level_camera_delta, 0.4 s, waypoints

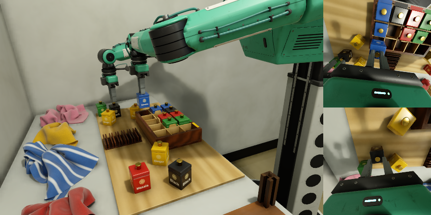R -264 320 1011, 1 100 0, 46 0 -89, 32. L -102 256 898, 0 100 0, 35 0 -94, 15. Base. Camera 1187, -2 35 93, 100 6 0

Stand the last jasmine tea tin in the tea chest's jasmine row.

R500503500500500500500 L500501500500500500485 B500500500
